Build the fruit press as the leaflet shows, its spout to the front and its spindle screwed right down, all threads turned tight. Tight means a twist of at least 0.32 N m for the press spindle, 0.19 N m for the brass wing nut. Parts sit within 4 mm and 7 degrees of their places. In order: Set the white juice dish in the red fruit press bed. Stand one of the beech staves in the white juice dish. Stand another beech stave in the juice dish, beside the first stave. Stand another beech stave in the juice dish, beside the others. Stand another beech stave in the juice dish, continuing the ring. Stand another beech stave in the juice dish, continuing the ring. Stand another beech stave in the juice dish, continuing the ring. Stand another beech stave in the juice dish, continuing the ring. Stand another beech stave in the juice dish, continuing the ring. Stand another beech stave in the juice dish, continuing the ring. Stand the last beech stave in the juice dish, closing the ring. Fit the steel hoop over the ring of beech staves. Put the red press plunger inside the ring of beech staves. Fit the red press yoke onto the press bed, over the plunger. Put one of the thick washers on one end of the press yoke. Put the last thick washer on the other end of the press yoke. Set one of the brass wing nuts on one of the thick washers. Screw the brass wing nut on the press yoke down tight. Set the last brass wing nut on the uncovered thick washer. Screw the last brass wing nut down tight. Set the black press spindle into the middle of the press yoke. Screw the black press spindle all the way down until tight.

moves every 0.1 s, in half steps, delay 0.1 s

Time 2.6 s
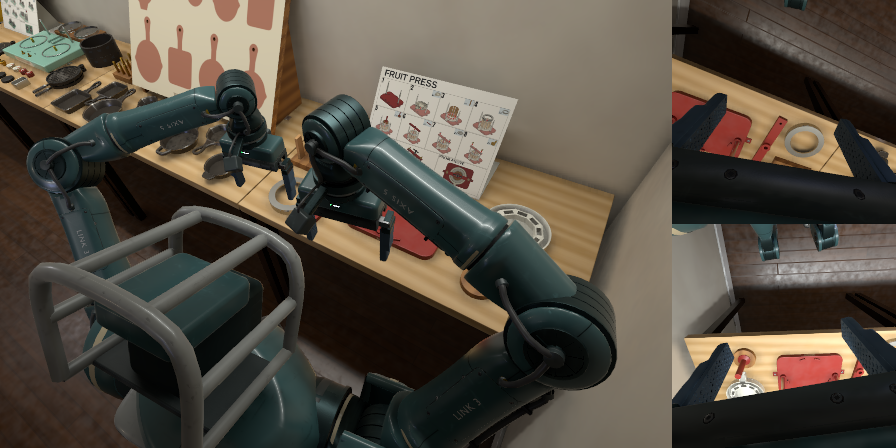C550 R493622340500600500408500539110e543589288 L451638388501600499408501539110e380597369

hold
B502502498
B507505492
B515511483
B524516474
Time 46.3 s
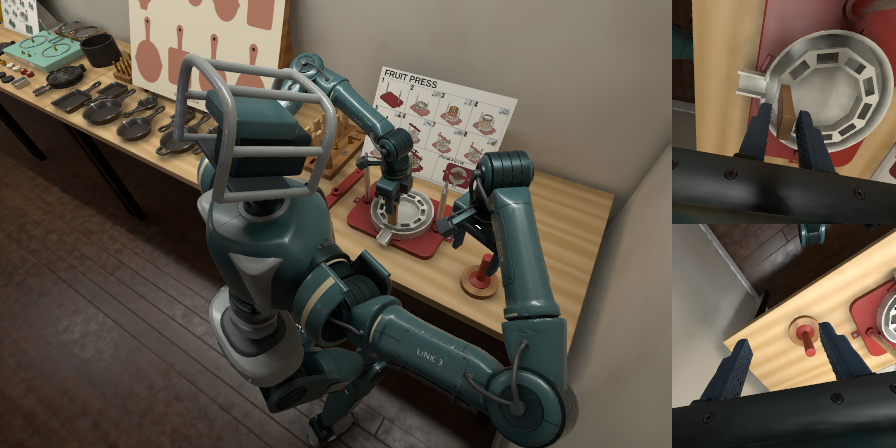C550 R551654351500600500440500580068e546627281 L520696423499600500555500584026e471626477

L503458507498496498500
L502452537498486498500e467478514
L499458573500474500500e450482528
L500464602500464500500e441490534
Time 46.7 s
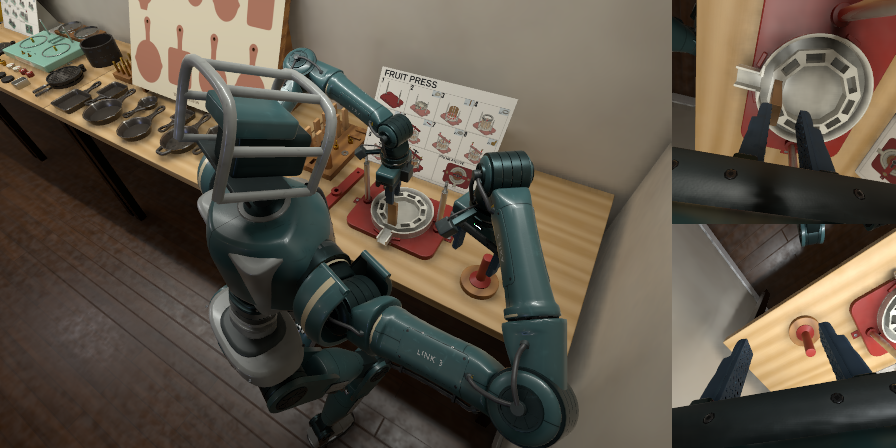C550 R551654351500600500440500580068e546627281 L521688431500600499546500589026e465622480

L498470613500458500500
L491476618500454500500
L483482619502452500500
L473488619502450500500e432504530
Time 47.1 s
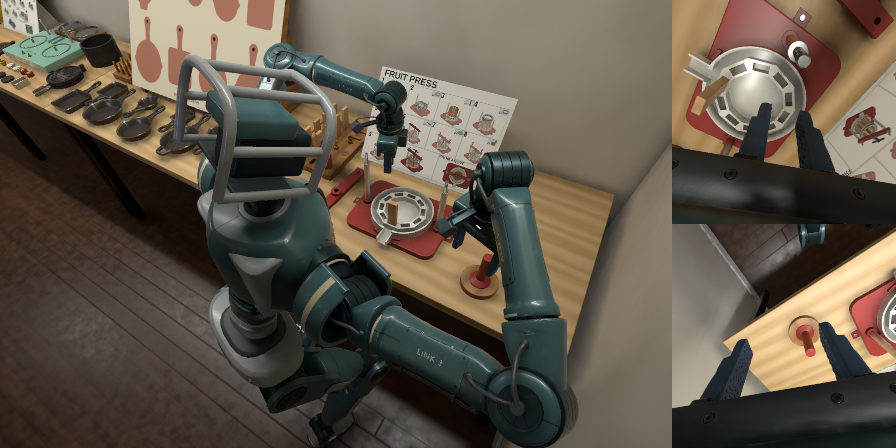C550 R551654351500600500440500580068e546627281 L519682455500600499515501599026e451623488

L463494617502448500500e430506526
L451498613500448500500e426510525
L445500606500448500500e425514521
L435500600502448500500e422516519
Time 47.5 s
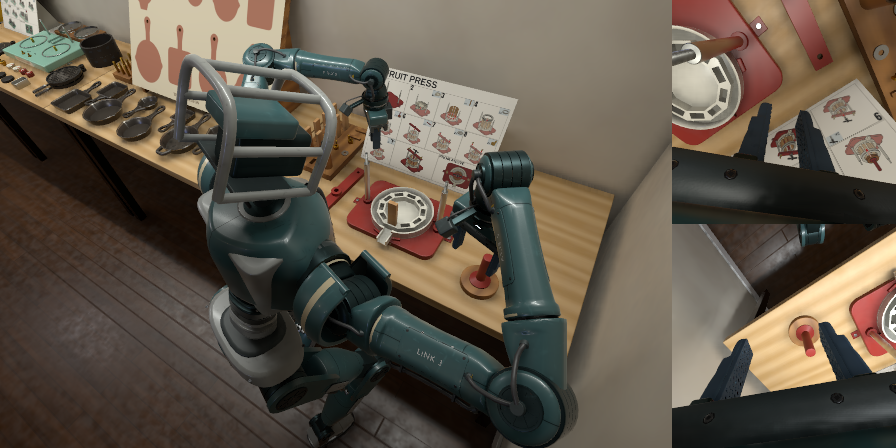C550 R551654351500600500440500580068e546627281 L510681479501600499477501597026e435625493

L427502593502450500500e420518514
L424508582500454500500e421520510
L425514568500458500500
L431520555502464502500
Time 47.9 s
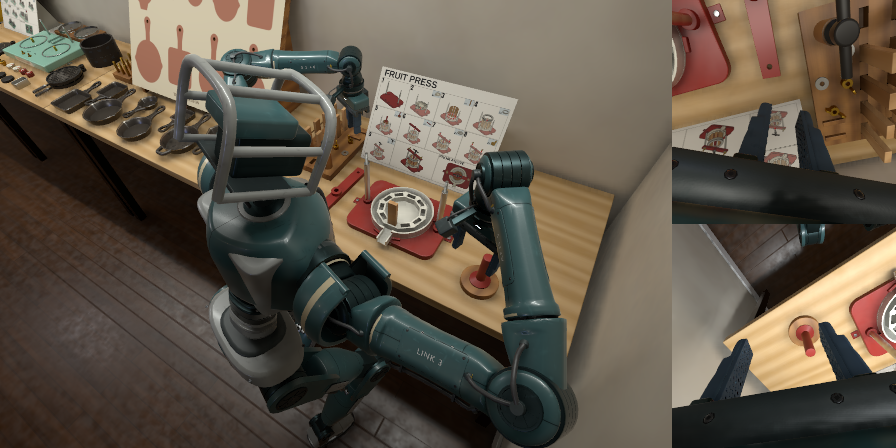C550 R550654351500600500440500580068e546627281 L494683497501600500446501584026e418630496

L435522545502468502500
L436526541500472500500
L434530539500472500500
L434532537500472500500
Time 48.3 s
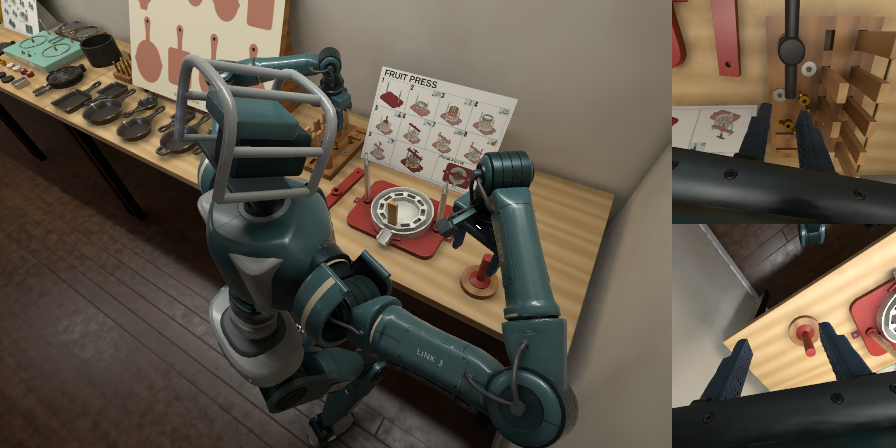C550 R550654351500600500440500580068e546627281 L479689507500600500427500568026e406637496

L439532534500474502500
L448526527500478502500
L462518522500484500500
L479510513500492500500
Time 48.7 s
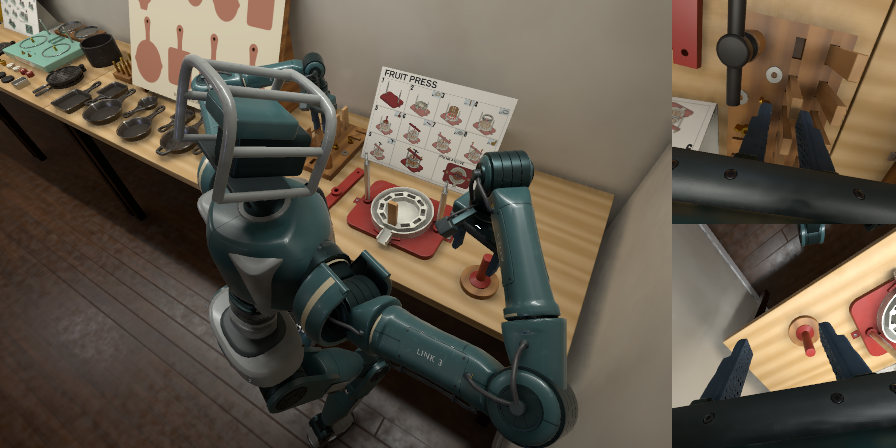C550 R550654351500600500440500580068e546627281 L469694512500600500418501557026e396643494

hold
hold
hold
L500516500
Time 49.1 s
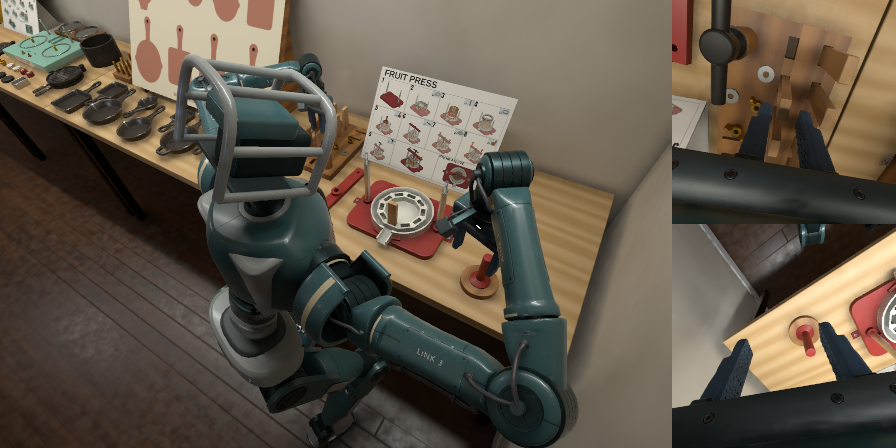C550 R550654351500600500440500580068e546627281 L469695513500600500418500557026e396643494

L500532498502500500500
L500540498
L500534498500502500474e498500500
L500520498
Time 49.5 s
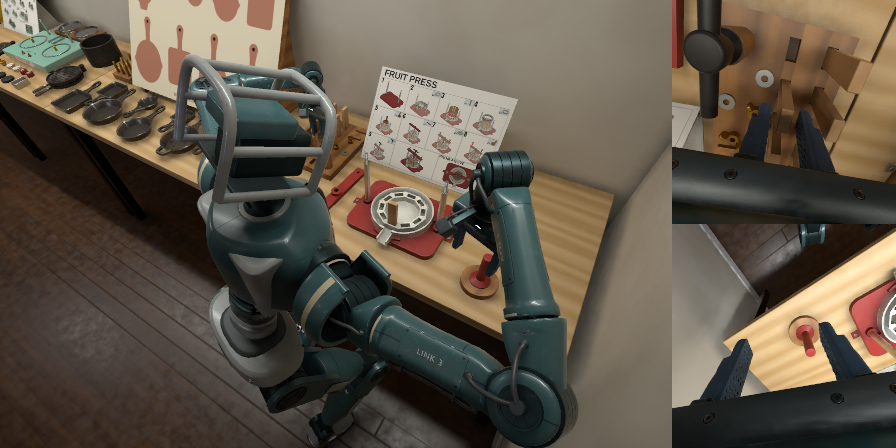C550 R551654351500600500440500580068e546627281 L469702512500600500418500557023e396644494

L500506498
hold
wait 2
L500498500
L500480500
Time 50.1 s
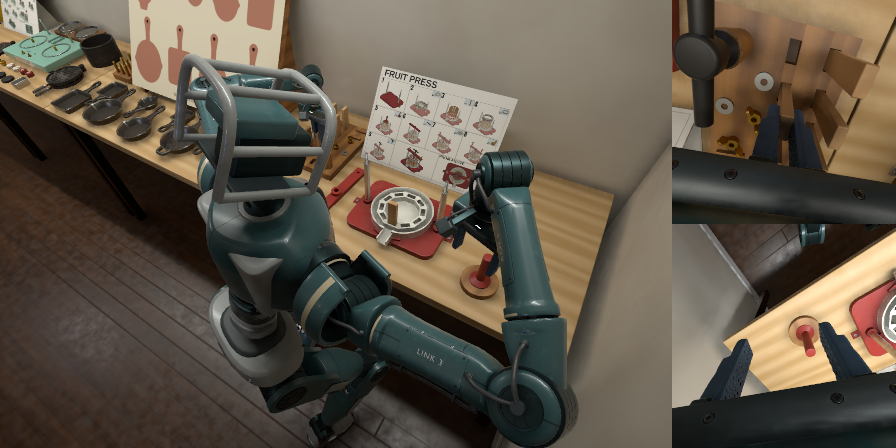C550 R550654351500600500440500580068e546627281 L469702512500600500418500557011e396644494

L500454500
L500428500
L500410500
L500392500
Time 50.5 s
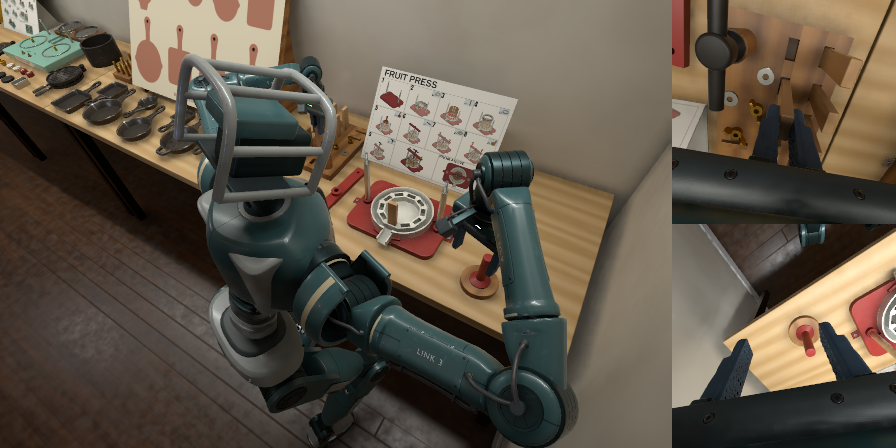C550 R550654351500600500440500580068e546627281 L469689512500600500418500557011e396642494

L502384498e515458497
L512384488500504500500
L527388472500508500500
L550416450500516500500
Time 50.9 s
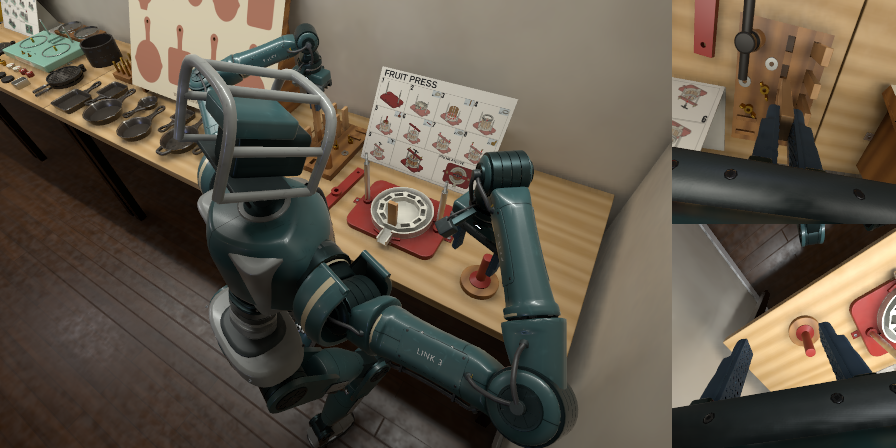C550 R550654351500600500440500580068e546627281 L470667510500600500419500559011e401632493

L570446429502522500500
L582476417502528500500e566452495
L587492412500530500500e570456494
L587500412498528500500e575462491
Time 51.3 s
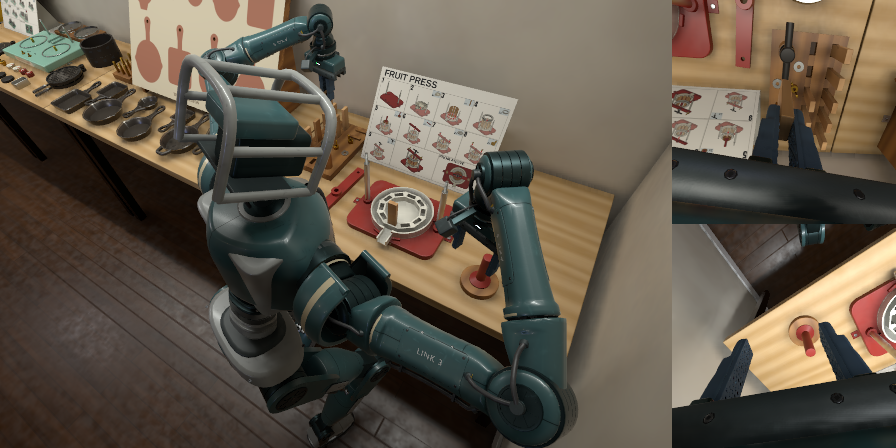C550 R551654351500600500440500580068e546627281 L485657495500600501430499572011e415622492

L587502410498528500500e581466488
L582502407498530500500e582470484
L576502404500530500500e581472480
L571502399500528498500e580474474
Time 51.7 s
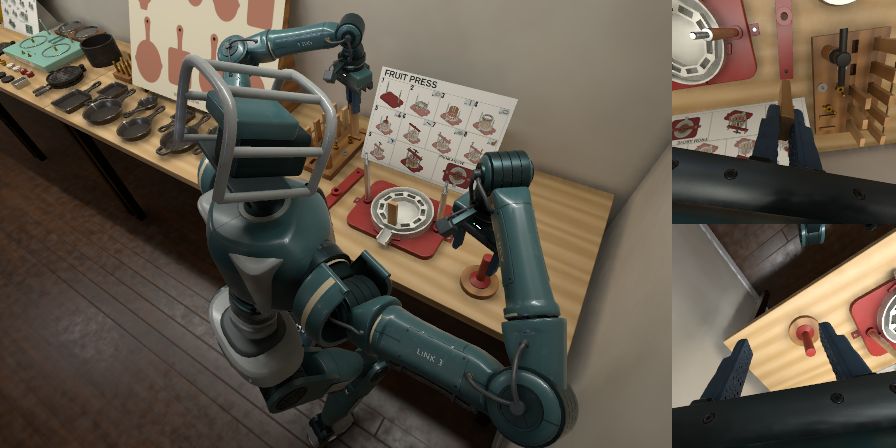C550 R551654351500600500440500580068e546627281 L502657476499600501447499585011e432615489

L565500396498528498500e577476469
L558500392498528500500e575478465
L552500389500530500500e576480459
L549500387500530500500e576484453
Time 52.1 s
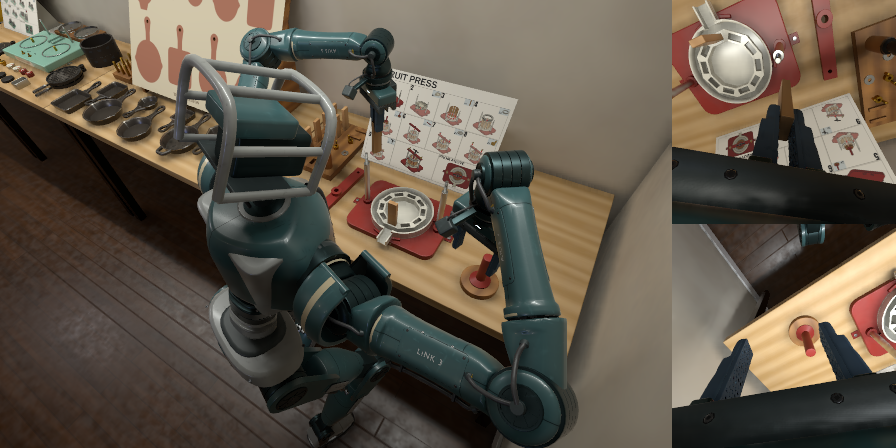C550 R550654351500600500440500580068e546627281 L516657453499600501466499594011e449610481

L549502387498528498500e574486448
L548512393498526498500e572492448
L544526400500526500500e570502449
L534546425500520500500e557512463
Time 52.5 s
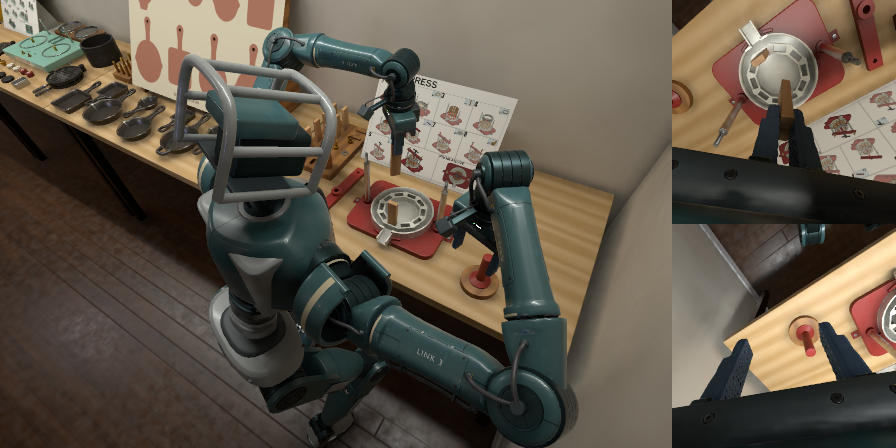C550 R550654351500600500440500580068e546627281 L527660428500600501488499599011e465609470

L523562451498512500500e540520481
L510574475498506500500
L504578491
L501582496500502498500
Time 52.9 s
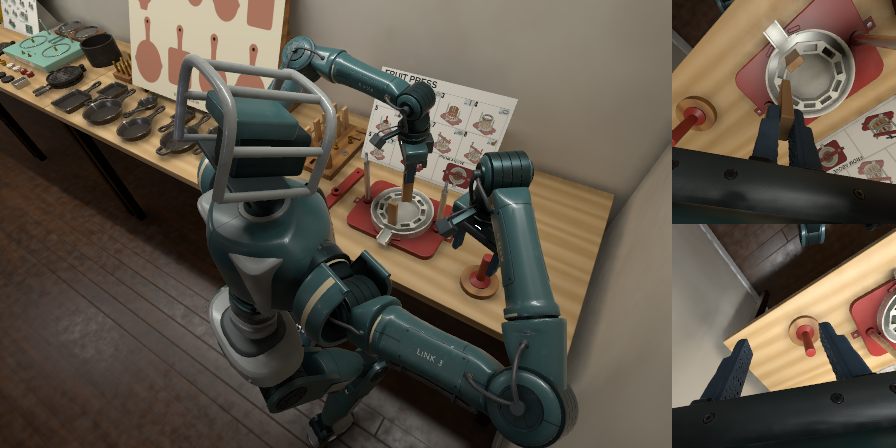C550 R550654351500600500440500580068e546627281 L530672421500600500494500600011e472614468

L500580500
L500566500500500500500
L500548500e508514501
L500526500
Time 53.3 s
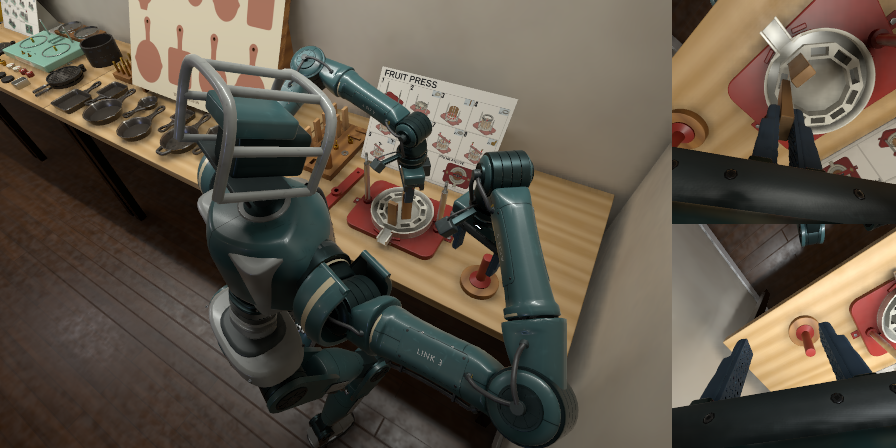C550 R551654351500600500440500580068e546627281 L530688420500600500495500600011e475619470

hold
hold
hold
L500502502
L500506502498500502500
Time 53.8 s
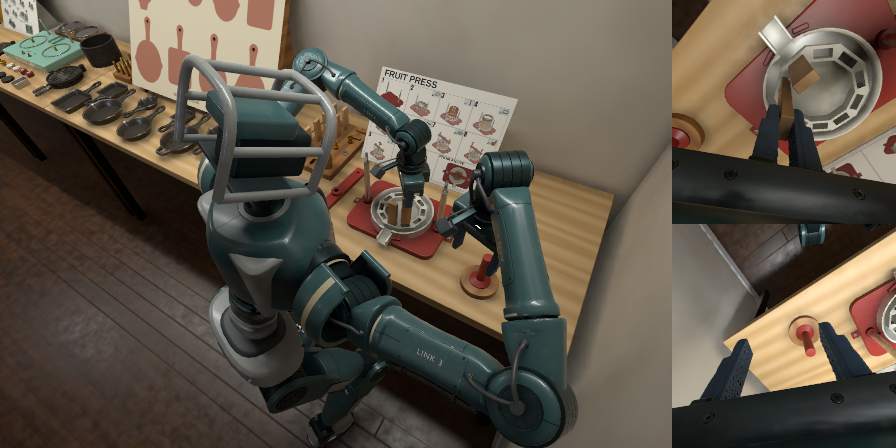C550 R551654351500600500440500580068e546627281 L530690421500600500495500600011e475619469

L500508502
L500510500
L500516500500502500500
L498524500
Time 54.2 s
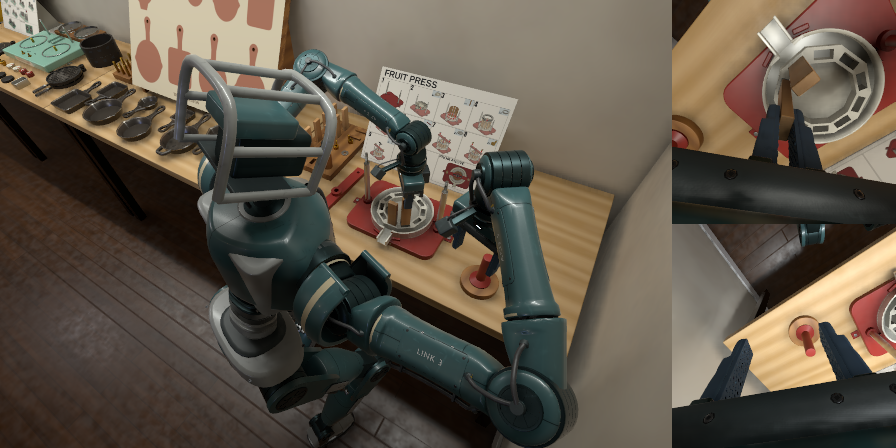C550 R550654351500600500440500580068e546627281 L530692421499600499495501600011e475621470

L500526500
L498524500
L498514500
hold
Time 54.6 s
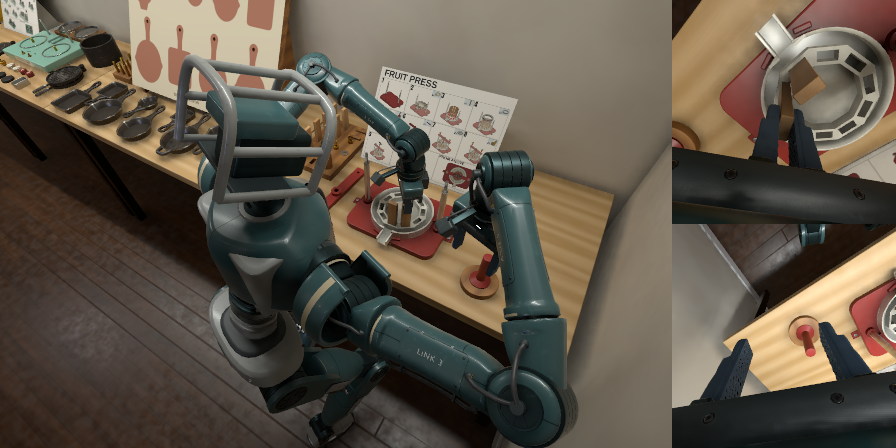C550 R551654351500600500440500580068e546627281 L530697421500600499495501600011e476623470

hold
hold
L498500500500500502515
hold
hold
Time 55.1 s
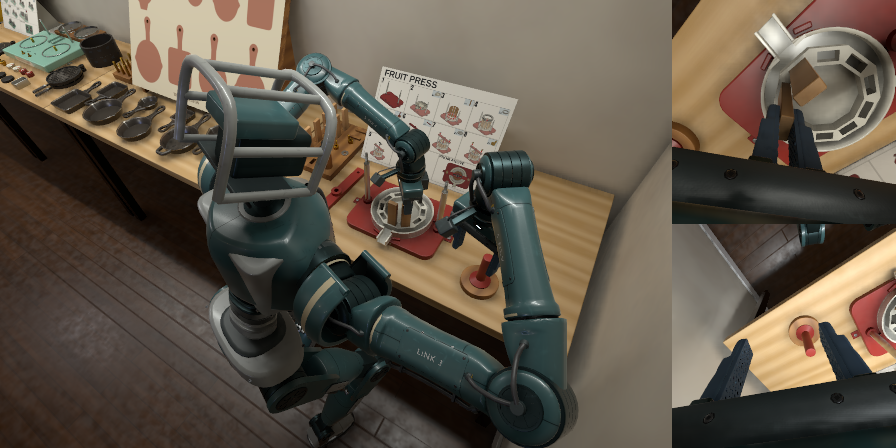C550 R551654351500600500440500580068e546627281 L530697421500600499495501600020e476623471

hold
hold
hold
L502488500
L502468502
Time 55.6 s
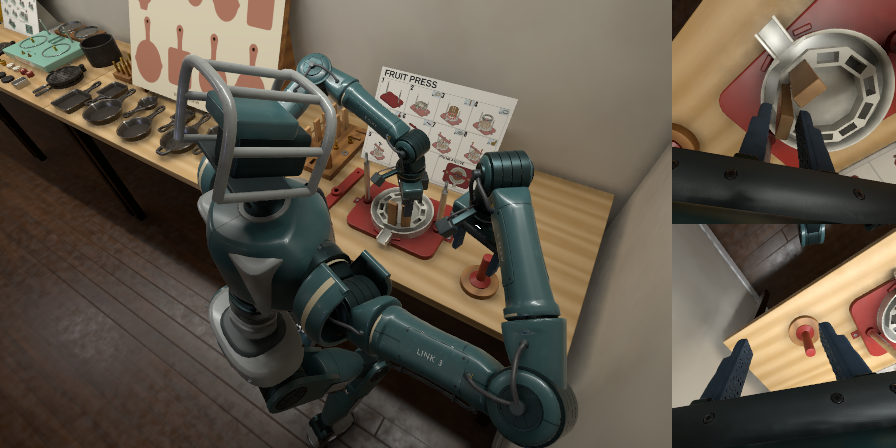C550 R551654351500600500440500580068e546627281 L530696421499600499496501600026e476623470

L496456522500494498500
L487460559500486498500
L479472594500480500500e439486548
L472480613500474500500e428492552
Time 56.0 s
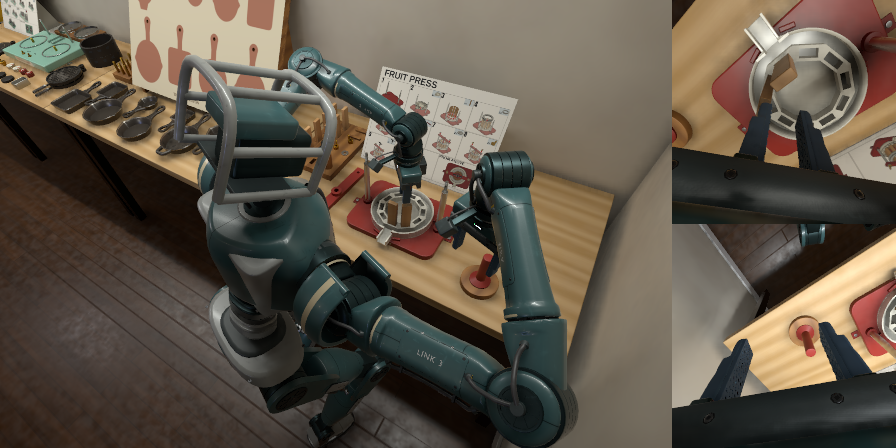C550 R551654351500600500440500580068e546627281 L528688432500600499487501599026e468620476

L467486616500472500500e424500551
L465490618500472500500e422506549
L459492617502472500500e425508544
L455496616502472502500e424512539
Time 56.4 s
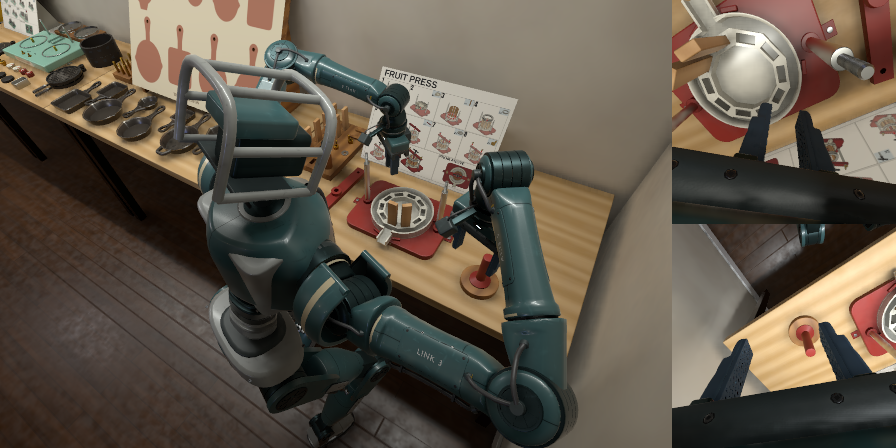C550 R551654351500600500440500580068e546627281 L519685459501600500464501593026e452621487

L451498615502472502500e423514533
L447500613500472500500e422516529
L442500611500470500500e420518524
L436500608502470500500e423518519
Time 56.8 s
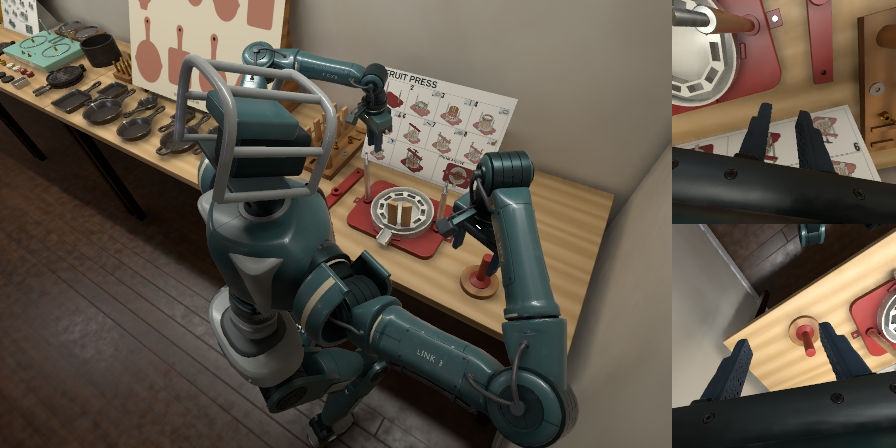C550 R550654351500600500440500580068e546627281 L509685480501600499448501585026e435624493

L437502601502472500503
L437506592502476502500
L438510586500476502500
L442512575500478500500
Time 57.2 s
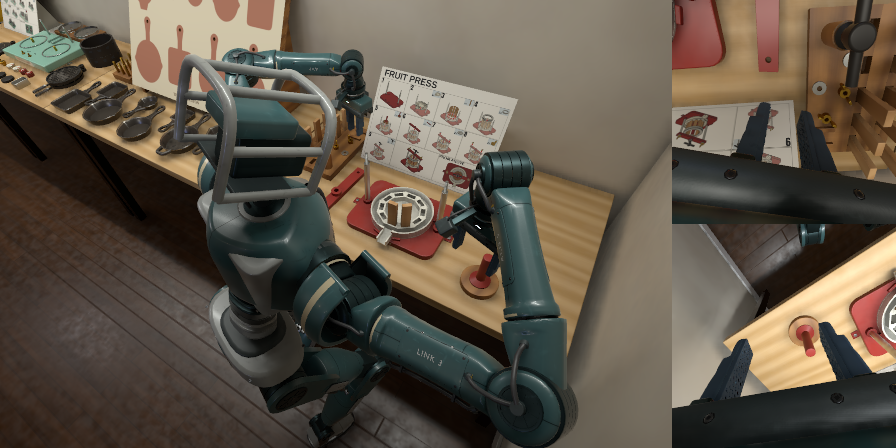C550 R551654351500600500440500580068e546627281 L496687500500600499433500574029e421629496

L448516564502482500500e455516502
L449518560502482500500
L449520558500482500500
L447522558500482502500
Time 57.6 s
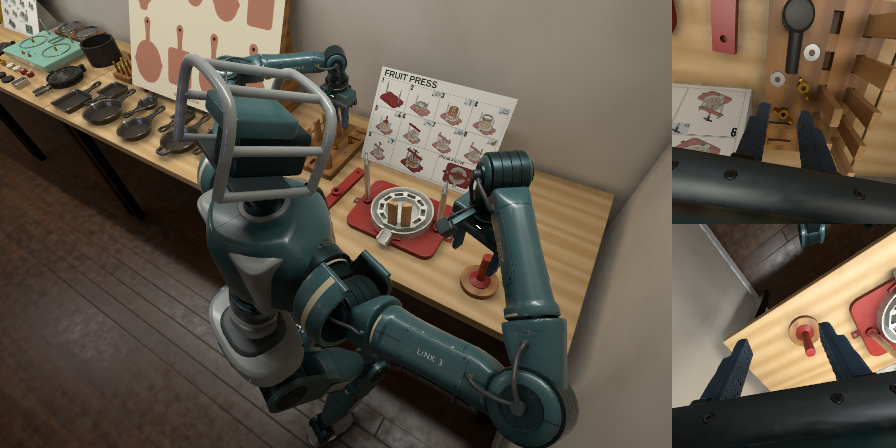C550 R551654351500600500440500580068e546627281 L485690514501600500423501564029e411634496

L452520550500484502500
L460516542502488500500e472524499
L475510526502492500500e486522501
L490504512e494512501
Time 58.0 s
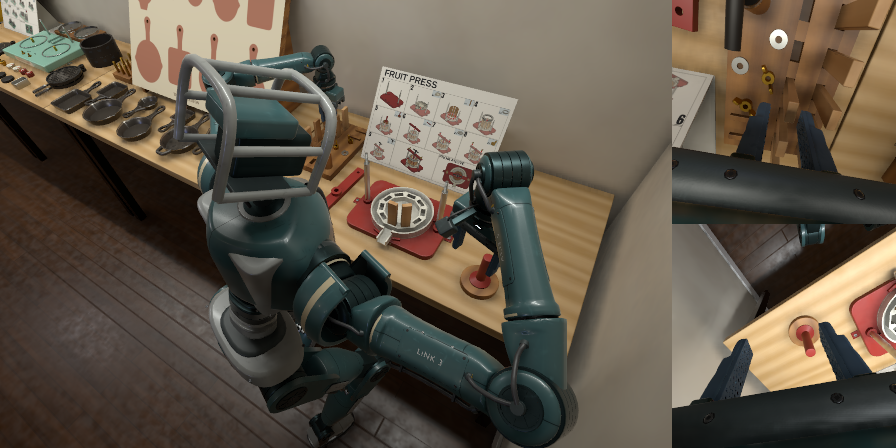C550 R550654351500600500440500580068e546627281 L476694522500600500418500557029e406639496

hold
L500500500
hold
L500508500
L500524498
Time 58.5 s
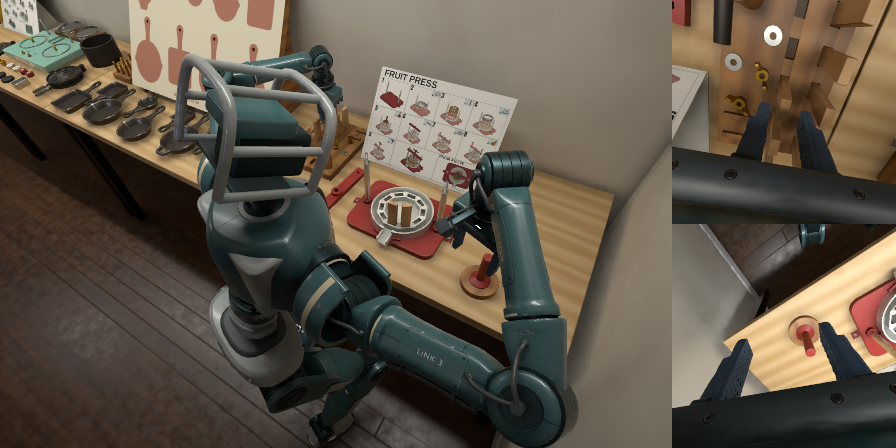C550 R550654351500600500440500580068e546627281 L476694523500600500417500556029e406639496

L500534498
L500534498
L500526498500502500471
hold
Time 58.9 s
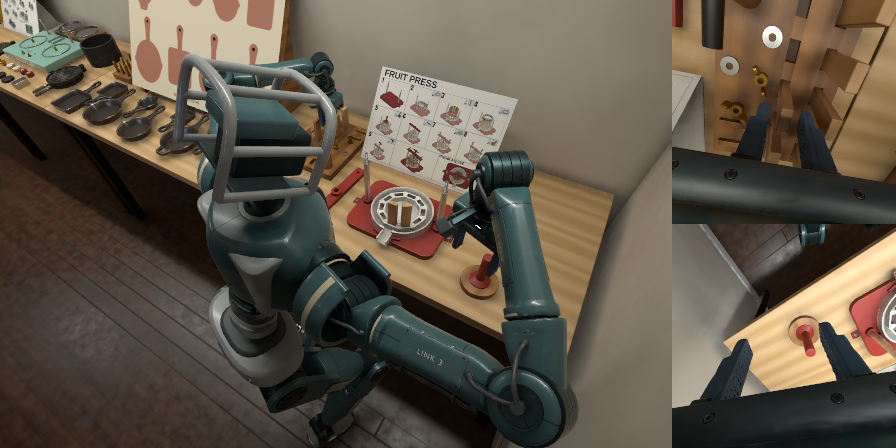C550 R550654351500600500440500580068e546627281 L476700522500600500417500556029e406641497

hold
hold
hold
hold
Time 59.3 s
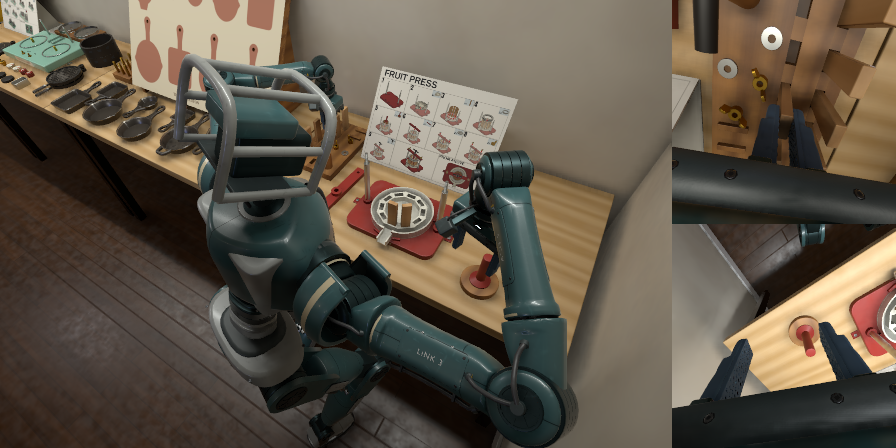C550 R550654351500600500440500580068e546627281 L476701522500600500418500557011e406641497

L500488500
L500468500
L502442500
L504420499e503472494
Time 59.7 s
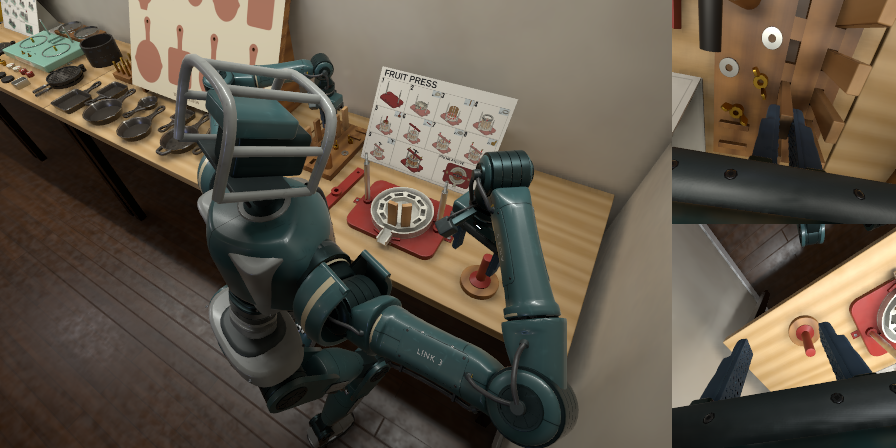C550 R551654351500600500440500580068e546627281 L476697522500600500418500557011e406640496

L520424479
L546446447500504500500
L569472423500508500500
L579490412498508500500
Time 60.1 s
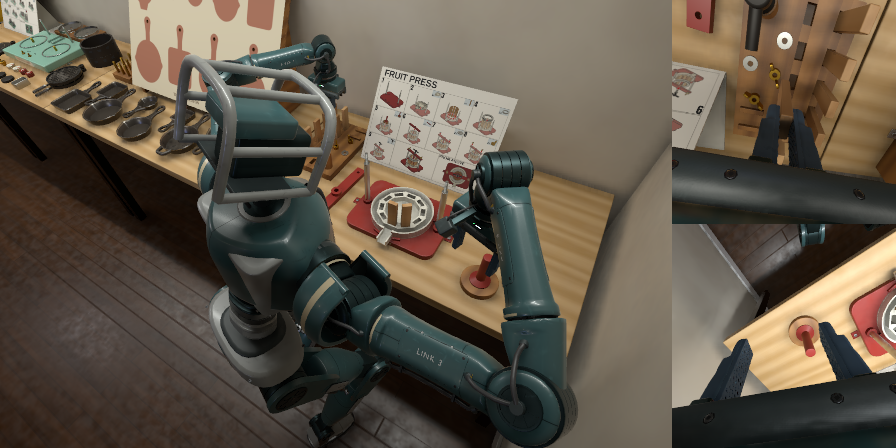C550 R550654351500600500440500580068e546627281 L483683515500600500419500559011e411633496

L583498409498508500500e567468498
L583500409500510500500e572468495
L581500409500510498500e577472491
L581500409498508498500e579478488
